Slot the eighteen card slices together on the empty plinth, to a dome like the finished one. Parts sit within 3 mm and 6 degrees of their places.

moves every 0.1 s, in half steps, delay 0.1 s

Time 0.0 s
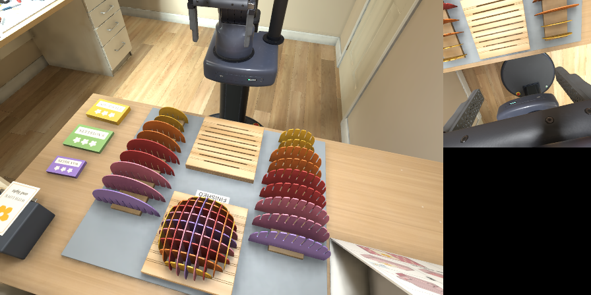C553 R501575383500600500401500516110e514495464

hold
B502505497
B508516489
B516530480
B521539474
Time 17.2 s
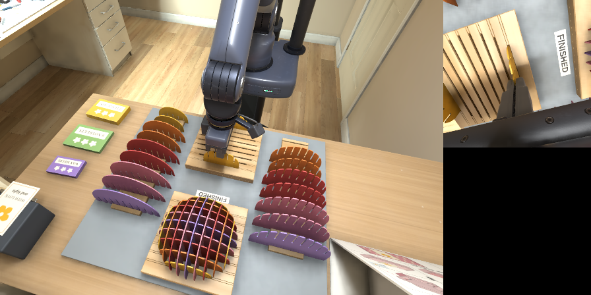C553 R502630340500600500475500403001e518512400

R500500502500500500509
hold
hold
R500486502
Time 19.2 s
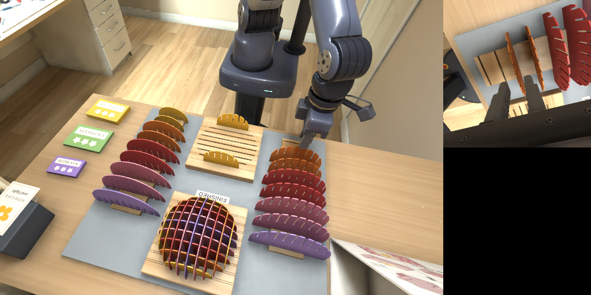C553 R555618343499600500475500403024e541507408

hold
hold
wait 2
R496500502
hold
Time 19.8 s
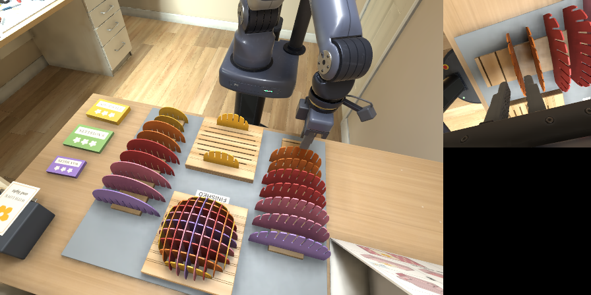C553 R555618343500600500475500403024e541507408

hold
hold
R500514502
R500528500
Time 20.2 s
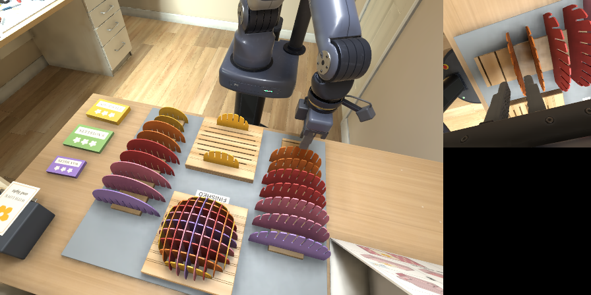C553 R555621343500600500475500403024e541507407

R498532500
R498530502500500500492
R498522502
R500514502
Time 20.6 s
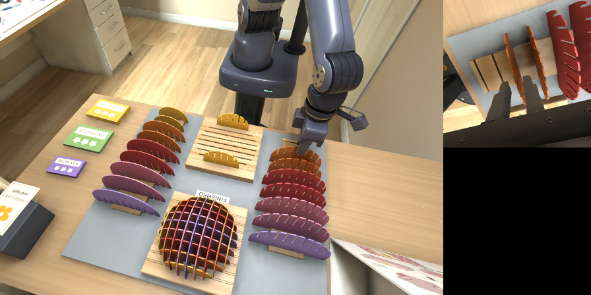C553 R555626343499600501475500403016e542510403

hold
hold
R498498500500500500484
hold
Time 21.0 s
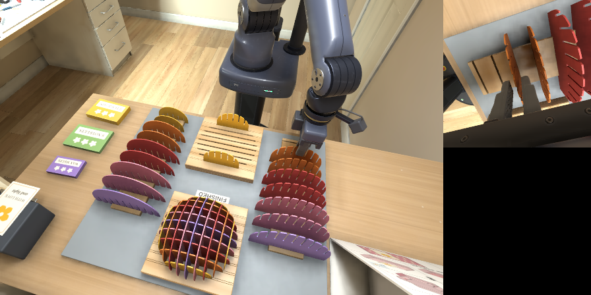C553 R555627342499600500475500403003e542510403

hold
hold
R498496502
R498478502
R496456504
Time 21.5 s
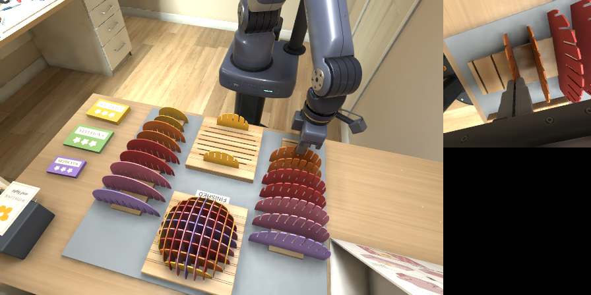C553 R554627343499600501475500403001e541509404

R480448514500500498500
R461450527
R437458539498500496500
R419470550
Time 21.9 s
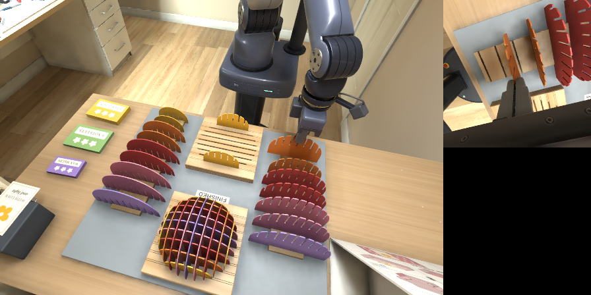C553 R549616346501600500475500403001e537504414

R409480556500500498500
R409490556500500498500
R409498558500500496500
R411504556
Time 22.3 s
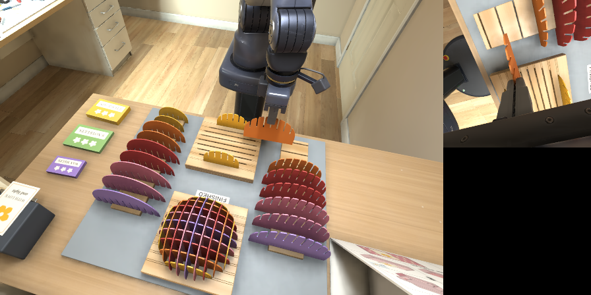C553 R527613360504600499475500403001e529499425

R415512552498500498500
R425518546
R445522535500500500500
R464522523
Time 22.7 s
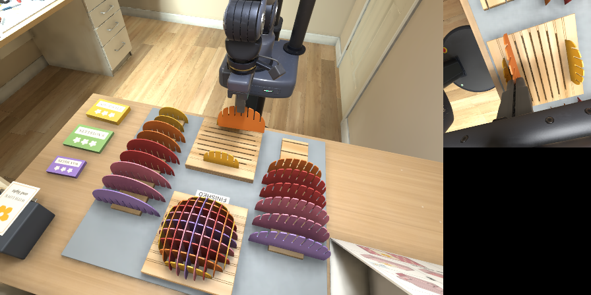C553 R511616370506600498475500403001e524498429

R484514510
hold
R498500500
hold
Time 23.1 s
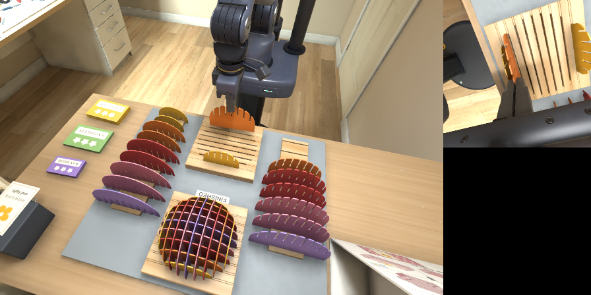C553 R509618371506600498475500403001e524498428

hold
hold
R500506502
R500512502
R500514500
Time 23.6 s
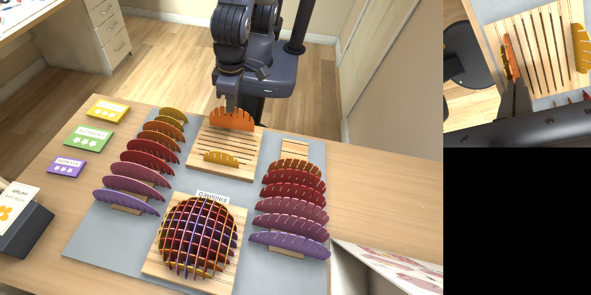C553 R509619371505600499475500403001e523499427

R498514500
R496512502
R494508502
R498506500500500502500
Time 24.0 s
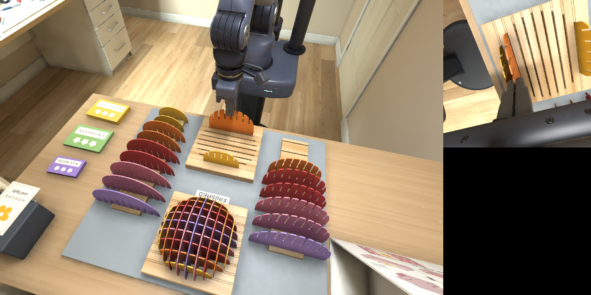C553 R509622371506600498475500403001e522499425

R500508500502500506500
R504510500504500510500
R504512500502500508500
R502510500500500504500
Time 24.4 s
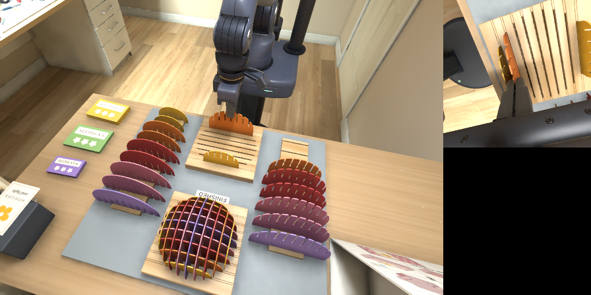C553 R509624371501600500475500403001e523500423

R500506502500500502500
hold
hold
R498500500500500500510
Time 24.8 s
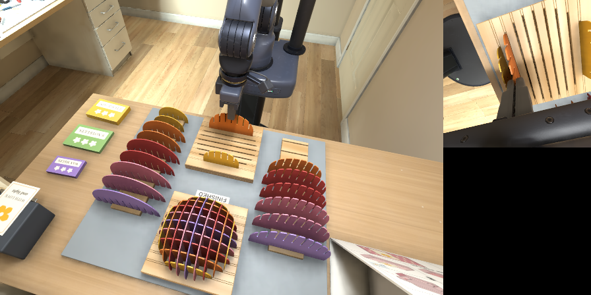C553 R510625371500600500475500403001e523500422

R498500500500500500509
hold
R500500502
R500496502
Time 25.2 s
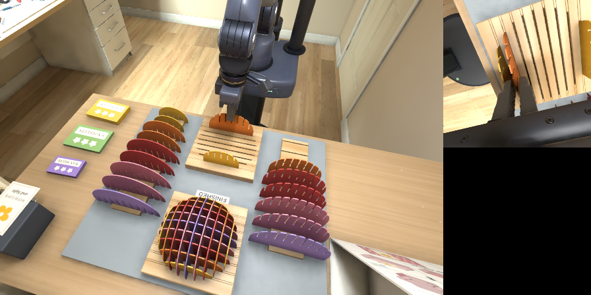C553 R509625371500600500476500403010e523500422

R500478502
R502460500500500500514
R510454492
R522454482
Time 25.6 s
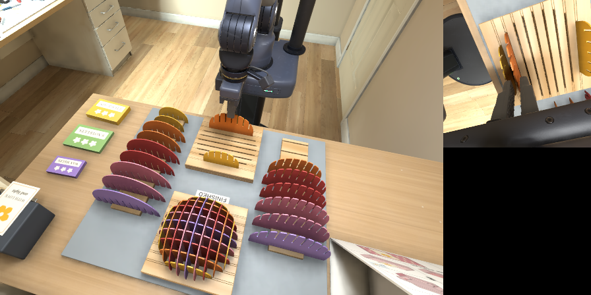C553 R510619370500600500475500403021e525498427

R539462465
R557472451
R567482443
R571490439
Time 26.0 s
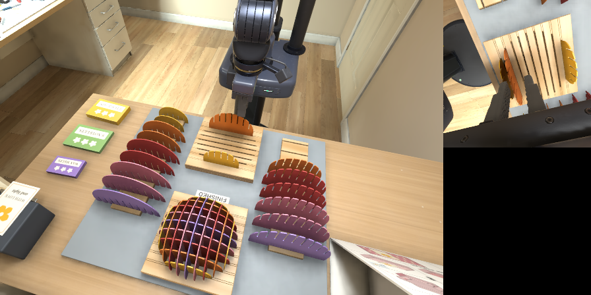C553 R520612362499600500475500403024e528499425

R573496436
R573502436
R571506439500500498500
R567510441
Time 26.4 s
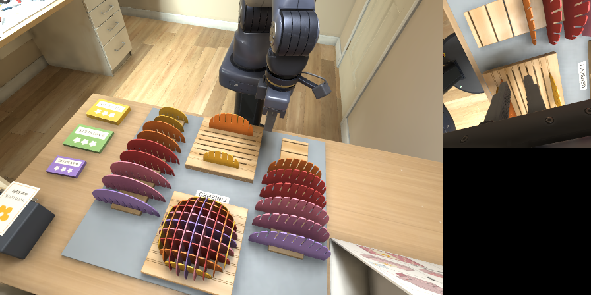C553 R538612346499600501475500403024e534503414

R565516443
R559520449
R545524463
R528524477
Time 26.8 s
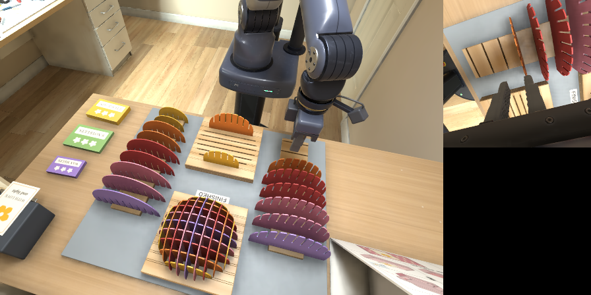C553 R551617334499600501475501403024e539510403

R510514490
hold
R498498502
hold
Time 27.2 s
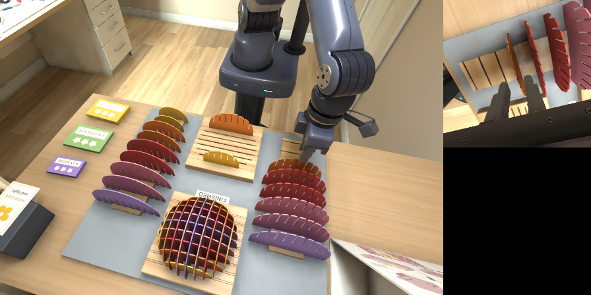C553 R552619333500600501475500403024e540511401

R500500502
R498514502
R498528502
R498532500
R500530502500500500492
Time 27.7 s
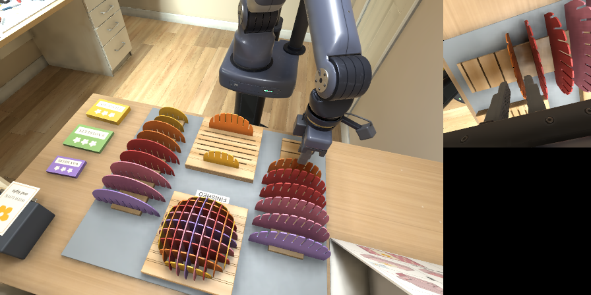C553 R552623333500600500475500403024e540513399

R498522502
R498514502
R498506502
hold
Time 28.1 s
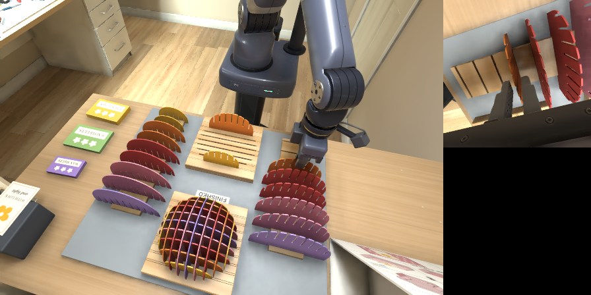C553 R552627333500600501475501403016e541514397

hold
R500498502500500500484
hold
hold
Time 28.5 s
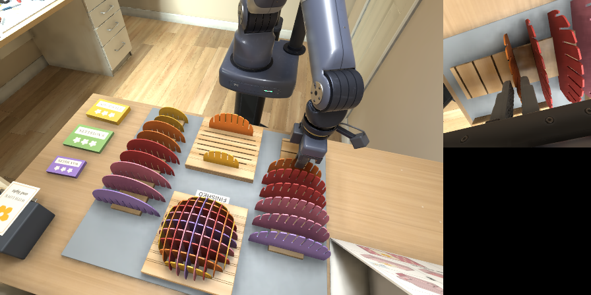C553 R552627333500600501475501403002e541514397

R498498502
R498494502
R498476502
R494458502
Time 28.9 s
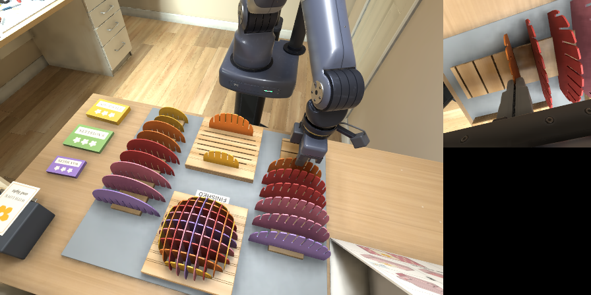C553 R552624333500600501475501403001e541513398

R480450506
R460450511498500498500
R432458517
R412468524500500496500
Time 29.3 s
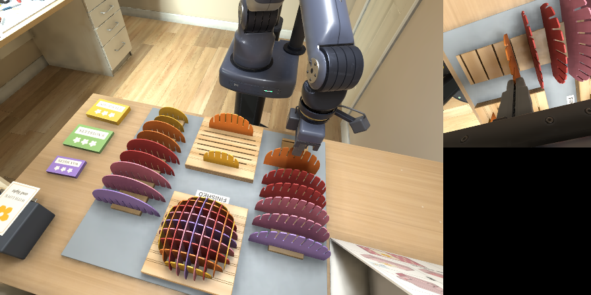C553 R544615335501600500475500403001e536508405

R402478524500500496500
R400488524498500498500
R400498524498500498500
R402504524500500498500
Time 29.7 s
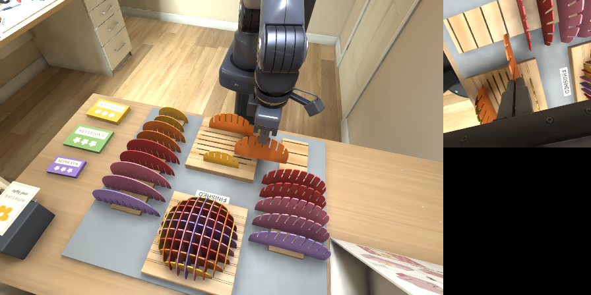C553 R522612340504600499475500403001e527505410

R406510522500500498500
R420516520498500498500
R442522515
R464522511500500500500
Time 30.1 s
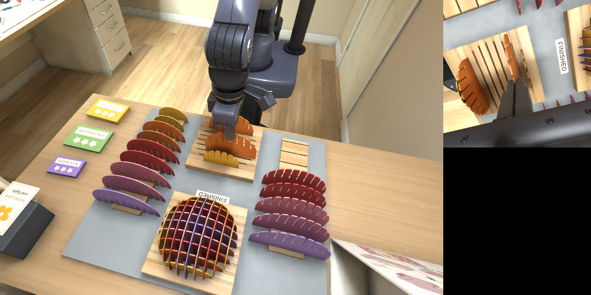C553 R505616344506600498475500403001e519506410

R482514504
hold
hold
hold
hold
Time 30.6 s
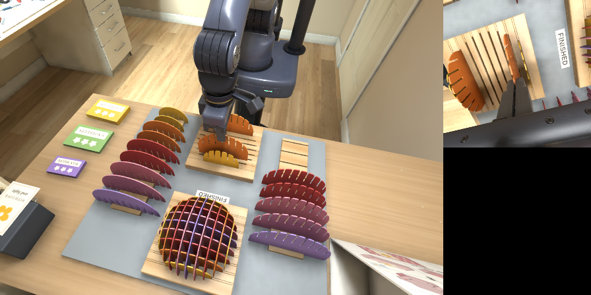C553 R502618345505600498475500403001e518506409

hold
R502500502
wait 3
R498506502
R498514502
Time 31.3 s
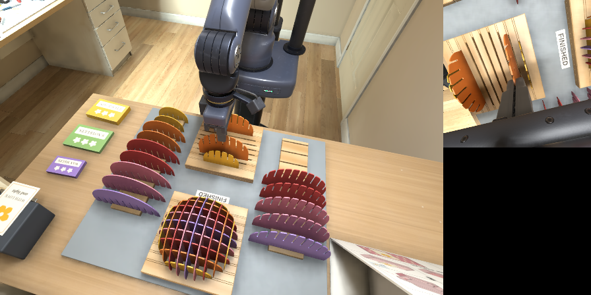C553 R503619345505600498475500403001e518507409

R498516502
R498514502
R498512502
R496508502
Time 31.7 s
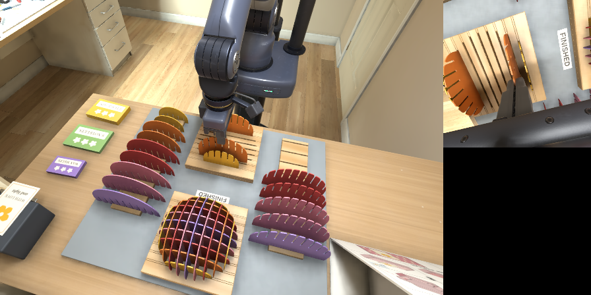C553 R502622345505600498475500403001e518508407

R498506502500500502500
R502508500502500506500
R504510500502500508500
R504510500502500508500
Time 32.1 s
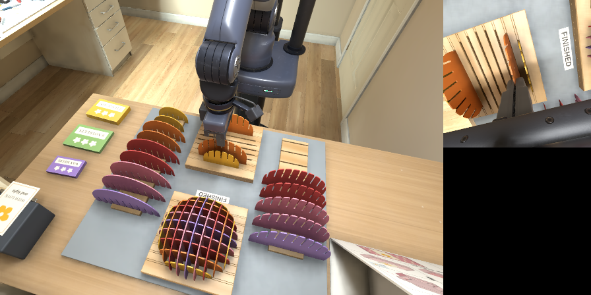C553 R503624345503600499475500403001e518508406

R502508502
R500506502
R500504502
hold
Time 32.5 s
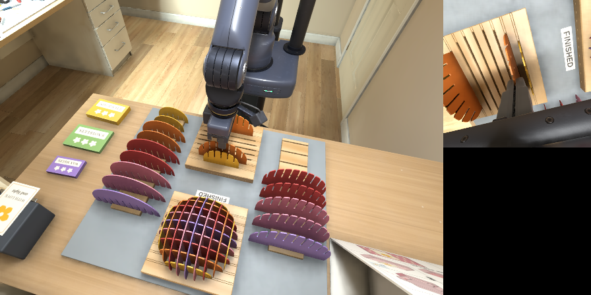C553 R503625345500600500475500403001e519509405

hold
R500502502500500500510
R500502502500500500509
hold
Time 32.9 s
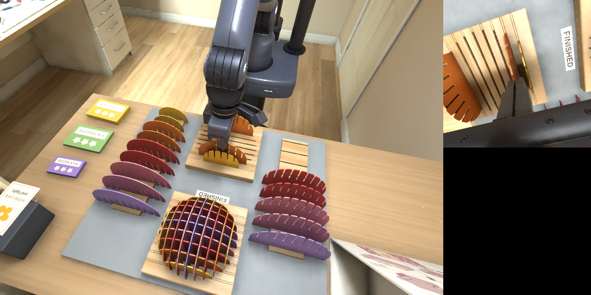C553 R503626345499600500475500403009e519509405

hold
R500486502
R500464502
R508448498500500500514
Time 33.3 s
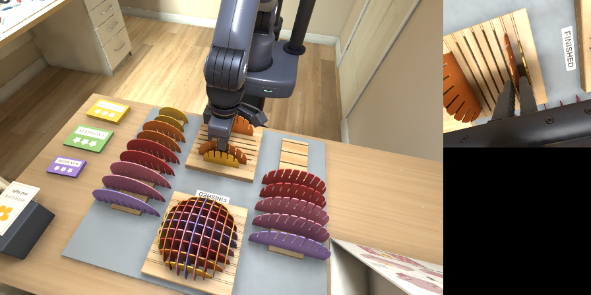C553 R503622345500600500475500403010e519508407

R522446492
R544454481
R569462471
R585474464
